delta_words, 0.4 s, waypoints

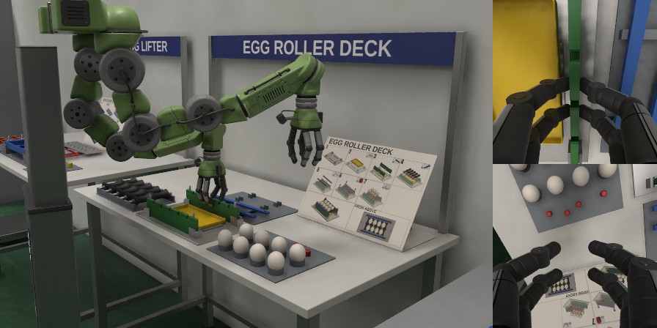R 167 323 1432, 0 100 0, -43 0 90, 30, tips 18 -23 146, 18 23 147, -18 23 147, -18 -23 147. L -118 528 1687, -2 100 0, 77 1 64, 3, tips 19 9 146, 18 -10 147, -18 -9 147, -18 10 146. Base. Camera 1434, 0 23 97, 100 0 0

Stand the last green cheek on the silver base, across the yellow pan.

R right 0 open 1t500500500i500500500m500500500r500500500 L down 1 tipaway 0 open 4t500503500i500499500m500498501r500501500 B500500500
